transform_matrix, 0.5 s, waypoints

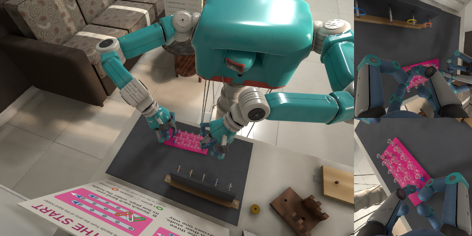R 474 -209 40, 3 52 -85, -3 -85 -52, 6, tips 0 0 123, 20 0 91, 0 19 91, -19 0 91. L 522 -88 76, 25 -51 -82, 58 -60 55, 0, tips 0 3 120, 19 0 91, 0 -8 122, -19 0 91. Base. Camera 831 -58 649, -56 -21 -80, -27 96 -6
right matrix: 0.999 -0.029 0.030 0.474 -0.041 -0.854 0.519 -0.209 0.011 -0.520 -0.854 0.040; gripper: 0.006; thumb: 0.000 0.000 0.123; index: 0.020 0.000 0.091; middle: 0.000 0.019 0.091; ring: -0.019 0.000 0.091
left matrix: 0.772 0.585 0.248 0.522 0.617 -0.598 -0.511 -0.088 -0.151 0.548 -0.823 0.076; gripper: 0.000; thumb: 0.000 0.003 0.120; index: 0.019 0.000 0.091; middle: 0.000 -0.008 0.122; ring: -0.019 0.000 0.091
base: 0.000 0.000 0.000

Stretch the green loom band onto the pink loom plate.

right matrix: 0.999 -0.039 0.017 0.474 -0.043 -0.863 0.503 -0.209 -0.005 -0.504 -0.864 0.020; gripper: 0.007; thumb: 0.000 -0.001 0.124; middle: 0.000 0.020 0.091
left matrix: 0.085 0.995 0.052 0.499 0.881 -0.051 -0.471 -0.104 -0.466 0.086 -0.881 0.065; thumb: 0.000 0.000 0.118; index: 0.019 0.000 0.090; middle: 0.000 -0.001 0.119; ring: -0.019 0.000 0.090
